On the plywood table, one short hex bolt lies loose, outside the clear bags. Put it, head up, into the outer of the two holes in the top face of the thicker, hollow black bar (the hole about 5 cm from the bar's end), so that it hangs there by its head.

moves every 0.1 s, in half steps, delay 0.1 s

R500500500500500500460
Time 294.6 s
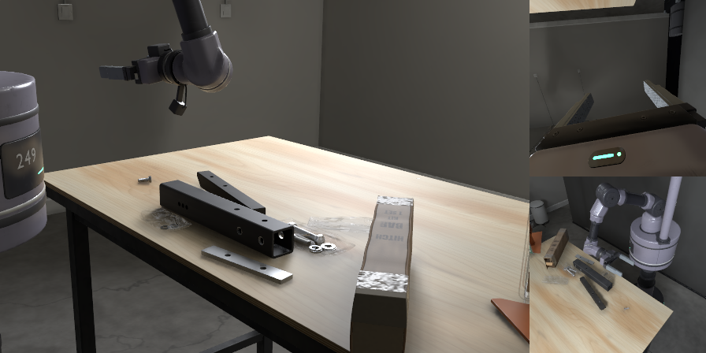C515 R427532604430507571430513430110e443455543

R499514504497494496460
R498534512495486491460
R499556520491476481460
R502578526485466470460
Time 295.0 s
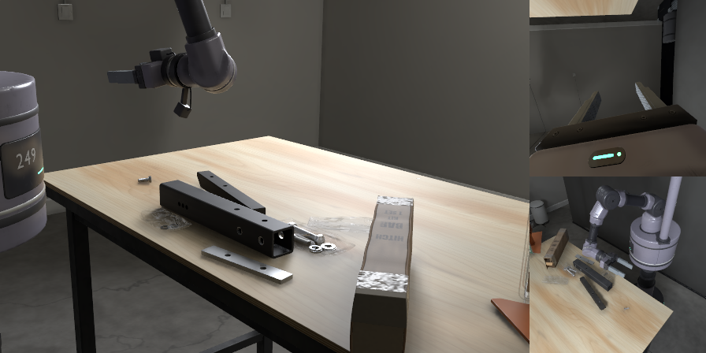C515 R426537605425512565436514424070e444457546

R507590529479460459466
R511594531476458451500
R515594530476460447500
R521596531473462445500
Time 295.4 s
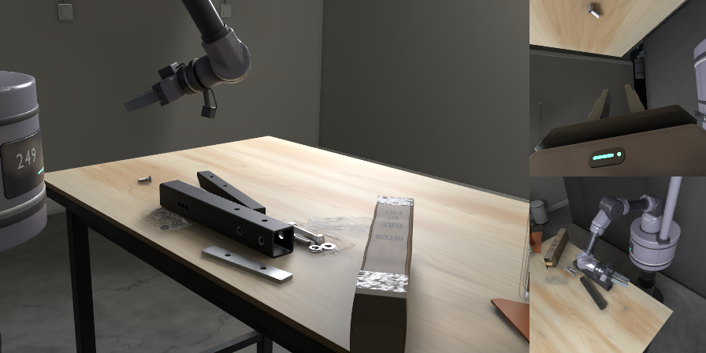C515 R428557612418545536468517407032e441465558

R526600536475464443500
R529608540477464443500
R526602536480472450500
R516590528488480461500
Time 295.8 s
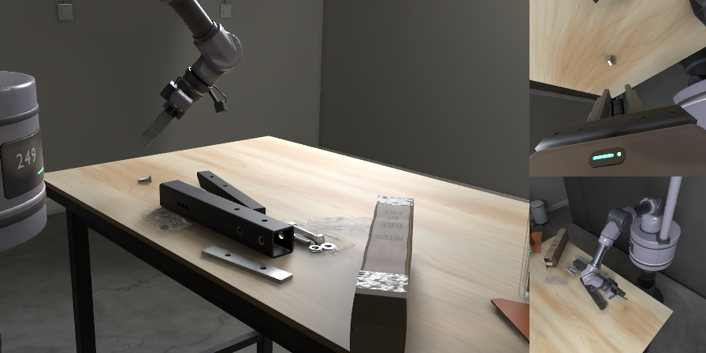C515 R433579619437577504500506400032e432474573

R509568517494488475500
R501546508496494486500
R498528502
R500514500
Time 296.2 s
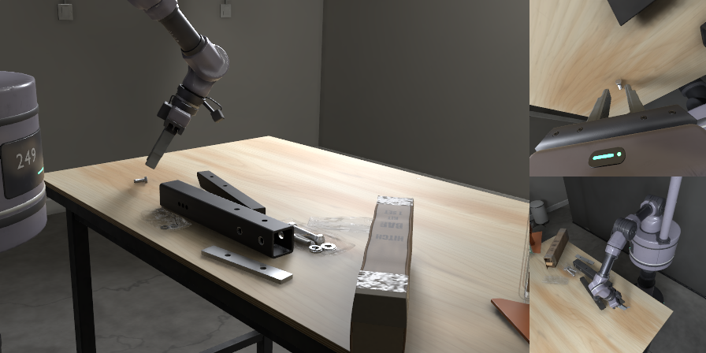C515 R434592623449586495509500400032e427483580

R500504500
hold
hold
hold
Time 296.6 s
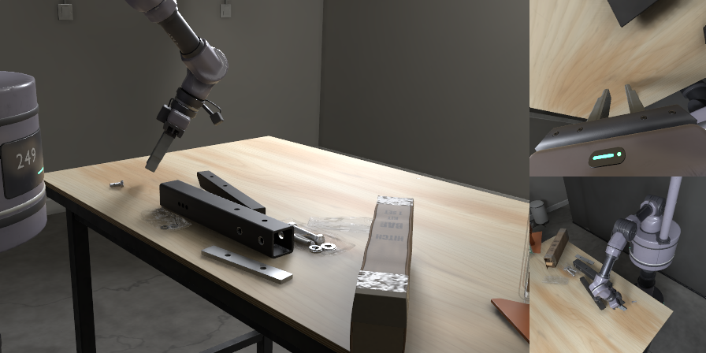C515 R434593623450586495509500400032e427484580

hold
hold
R491492495
R478484487
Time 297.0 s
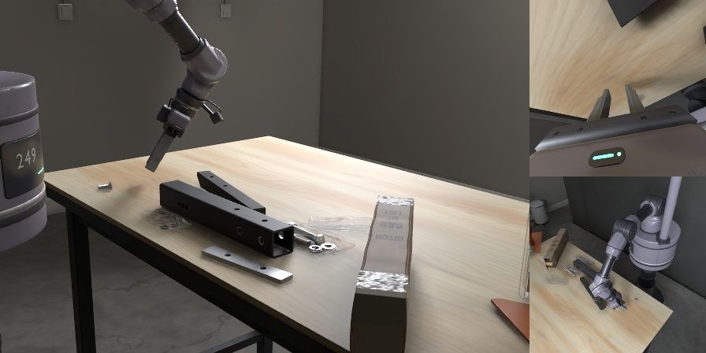C515 R434593622450586495509500400032e427484580

R464480477500498502500
R453478471
R443486462500498500500
R439496457502500498500
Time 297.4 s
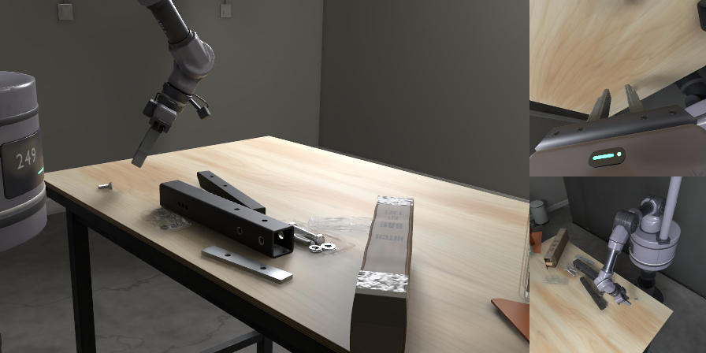C515 R424589616450586496510501400032e424470580

R447506460500500498500
R459516468
R475520482
R486518490498498502500
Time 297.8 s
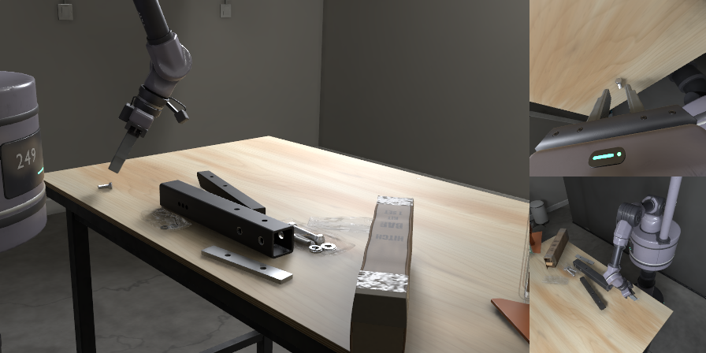C515 R415591609451587496510501400032e422464580

R493512495
R498506500498500500500
hold
hold
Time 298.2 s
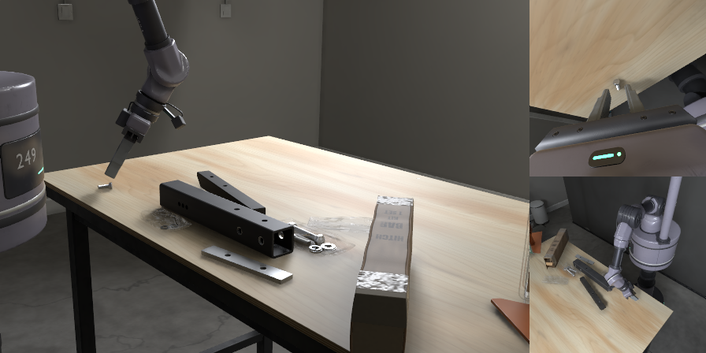C515 R414593609450587495510500401032e422466580

hold
R498512498
R494526499
R492530499500498500500
R494526501
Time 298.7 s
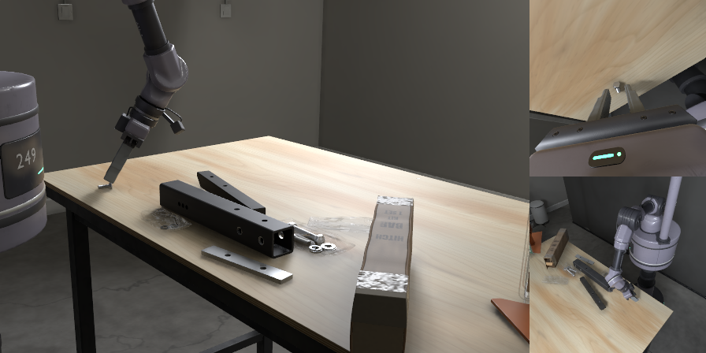C515 R413597608450586494511500401032e422468581

R496518501
R498510500
hold
R498502500
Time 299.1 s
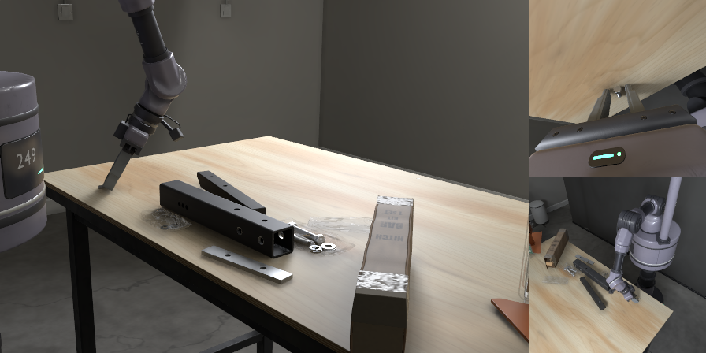C515 R412601609450586494511500401032e422472582

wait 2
R502500500500500500468
hold
R500500500
hold
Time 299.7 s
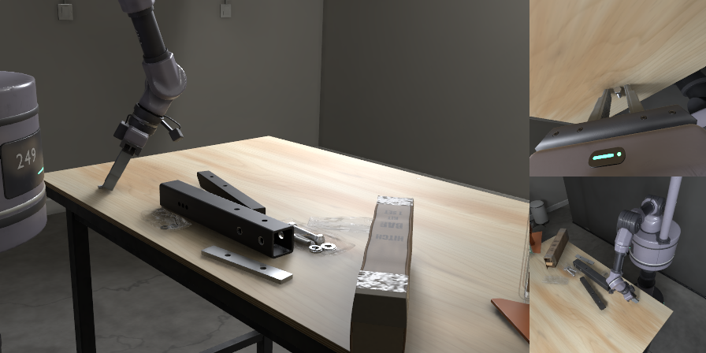C515 R412601609450586494511500401020e422472582

R500498500
R503486495500502500500
R509470491502502498500
R525454476503502491500
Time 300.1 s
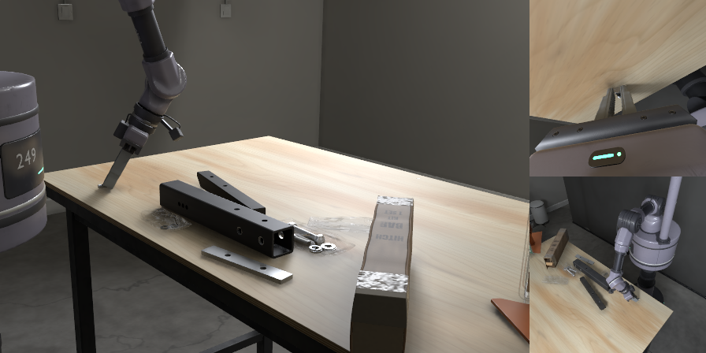C515 R412600608450586495511500401015e422471582

R540444459503504483500
R557444440506504475500
R571450426507504467500
R580460419506502461500
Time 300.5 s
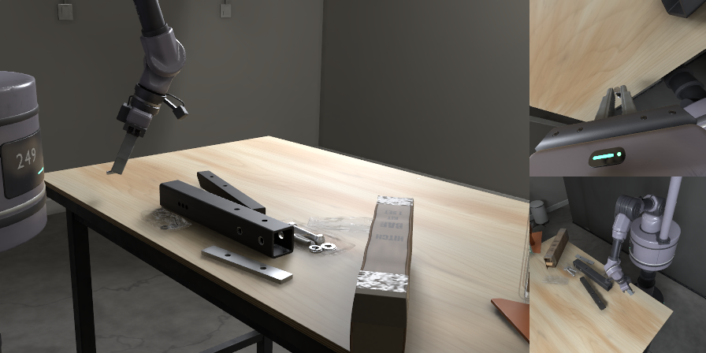C515 R421588600461592500508504400015e423454574

R584468416505502457500
R588474413505502453500
R590478413502500451500
R589482411502500449500
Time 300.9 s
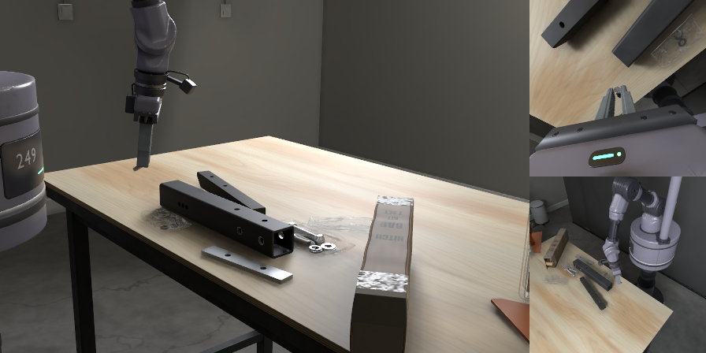C515 R440581582491599508507508401015e424438559

R589486411502502449500
R586492405502502449500
R586494402502504451500
R588492405501506453500
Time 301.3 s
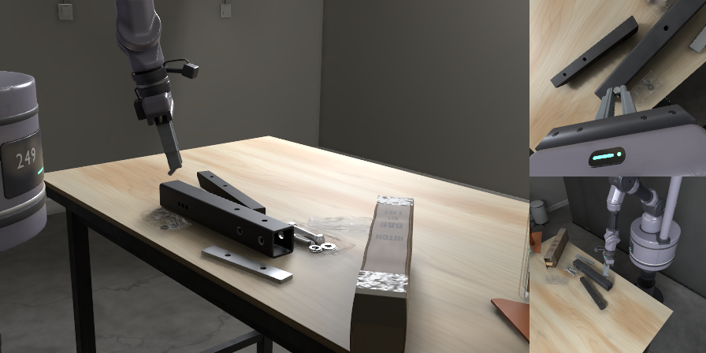C515 R462577561531594511510509401015e430435545

R589494409499506454500
R589496409499506454500
R589498407497508456500
R586502405497510458500
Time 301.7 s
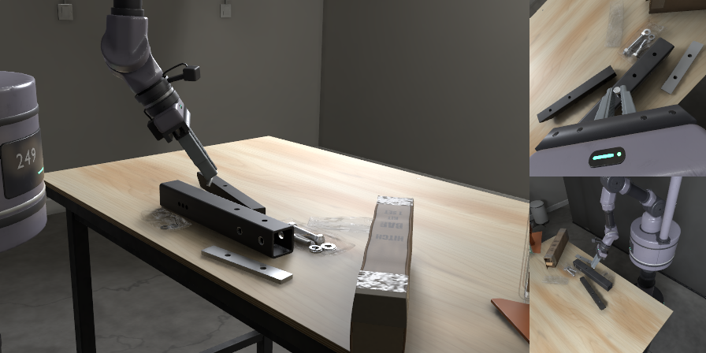C515 R479576543557582511509507401015e438440535

R581506408496510462500
R569510422497508468500
R554516441496506476500
R531522465498504486500
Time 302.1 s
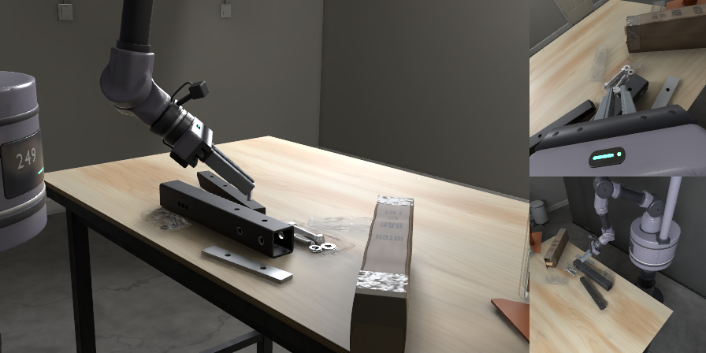C515 R496577525577564506504504400015e448454521

R512526486
R502522498500502498500
R500514500
hold
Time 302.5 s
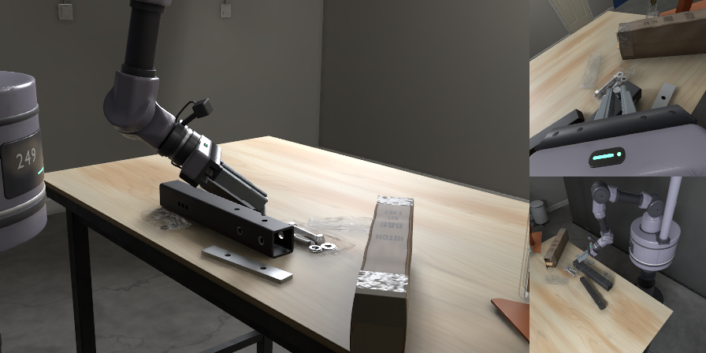C515 R501582520581559504502503400015e451462518

R500502500
hold
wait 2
R502502500
R502504500
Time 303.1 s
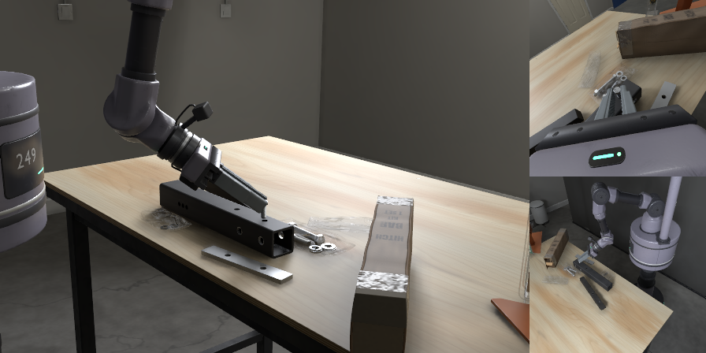C515 R501583520581559503502503400015e452463518

R502506500
R502506500
R500504500
R500504500
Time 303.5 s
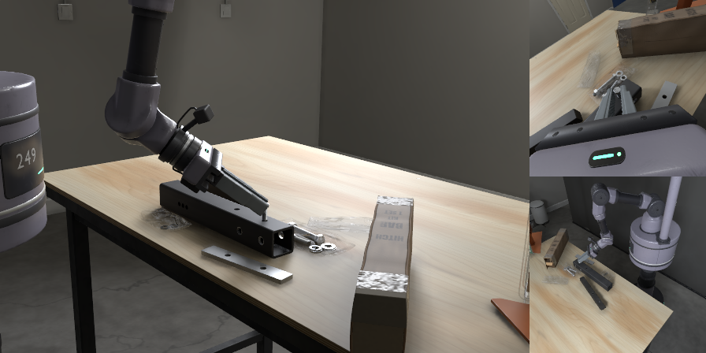C515 R501584520581559503502503400015e452464518

R500506500
R500506500
R500506500
R500508500
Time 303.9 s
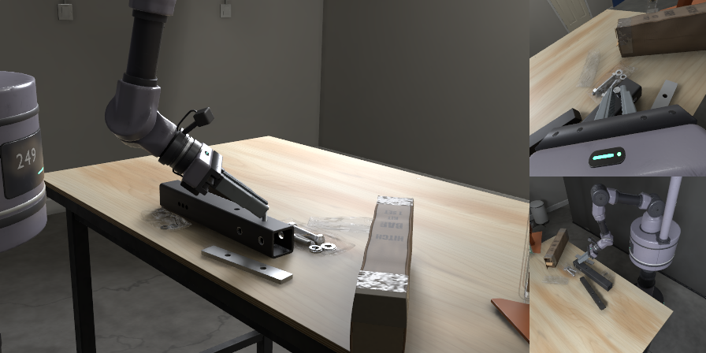C515 R501585520581559503502503400015e452465518

R500508500
R500508500
R498506500
hold
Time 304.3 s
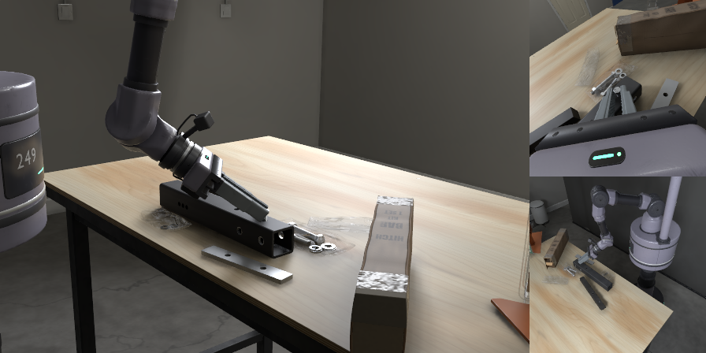C515 R501587520581559503502503400015e453467518

R500502500
hold
hold
R500500500500500500521
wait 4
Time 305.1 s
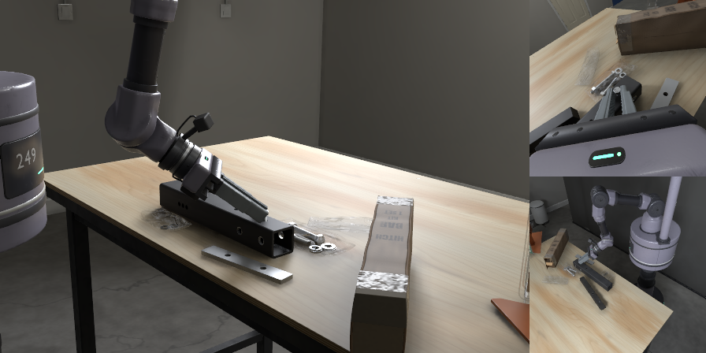C515 R501587520581559503502503400023e453468518

hold
R496494501
R488482500
R476466500
